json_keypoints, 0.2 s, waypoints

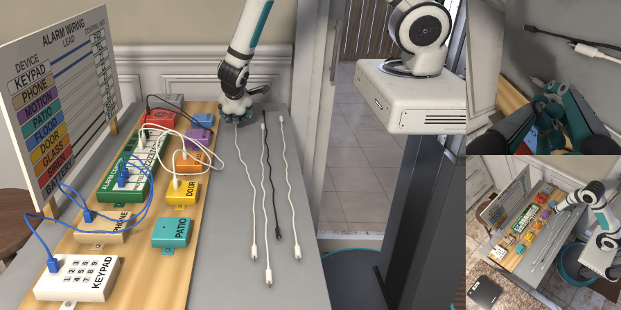R 504 -213 874, 0 -62 -79, 59 64 -50, 21, tips 0 32 88, 13 -4 147, -4 -9 126, -8 11 146, 18 5 103. Base. Camera 459 944 1377, 4 -87 -49, -100 -4 -1
{"arm": {"points": [503.8, -139.3, 968.5, 491.4, -226.4, 884.3, 515.8, -200.1, 863.6], "thumb": [0.0, 32.1, 87.8], "index": [13.0, -4.1, 146.8], "middle": [-4.3, -8.9, 126.1], "ring": [-8.4, 11.4, 146.2], "little": [17.9, 4.6, 103.4]}, "base": [0.0, 0.0, 0.000]}

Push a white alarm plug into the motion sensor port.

{"arm": {"points": [504.2, -147.0, 960.6, 490.4, -235.5, 877.6, 517.5, -206.4, 854.7], "thumb": [0.0, 27.8, 100.1], "index": [13.3, -4.2, 146.9], "middle": [-12.0, -16.4, 112.1], "ring": [-8.5, 11.6, 146.3], "little": [19.8, 6.4, 93.3]}}
